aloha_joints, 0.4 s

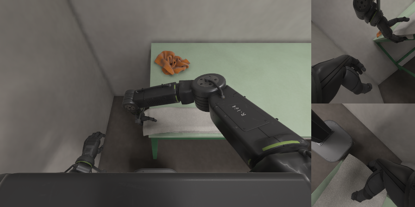R joints 71 -3 -110 76 75 -81 -2, 391 29 803, -3 -76 -65, 2 65 -76, 58, tips 13 3 105, 18 73 105, 3 74 106, -10 74 102, -22 69 93. L joints -56 18 4 132 -24 -13 41, 287 254 816, 47 -1 -88, -88 0 -47, 35, tips 13 -16 104, 18 -63 105, 3 -63 105, -10 -63 102, -23 -65 92. Torso joints 754. Base. Head 0 57. Camera 121 1 1411, 54 0 -84, 0 -100 0
[-0.974, 0.307, 0.065, 2.303, -0.424, -0.235, 0.713, 0.43, 0.013, -0.016, 0.104, 0.018, -0.063, 0.105, 0.003, -0.063, 0.105, -0.010, -0.063, 0.102, -0.023, -0.065, 0.092, 1.245, -0.056, -1.916, 1.329, 1.302, -1.412, -0.041, 0.72, 0.013, 0.003, 0.105, 0.018, 0.073, 0.105, 0.003, 0.074, 0.106, -0.010, 0.074, 0.102, -0.022, 0.069, 0.093, 0.754, 0.000, 0.000, 0.000, 0.000, 0.999]

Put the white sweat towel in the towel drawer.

[-0.976, 0.309, 0.065, 2.307, -0.424, -0.237, 0.713, 0.44, 0.012, -0.015, 0.104, 0.018, -0.063, 0.105, 0.004, -0.064, 0.105, -0.010, -0.063, 0.102, -0.023, -0.065, 0.092, 1.268, -0.066, -1.912, 1.337, 1.325, -1.423, -0.033, 0.55, 0.013, 0.009, 0.105, 0.018, 0.065, 0.105, 0.003, 0.066, 0.106, -0.010, 0.066, 0.102, -0.023, 0.072, 0.092, 0.753, 0.000, 0.000, 0.000, 0.000, 0.999]
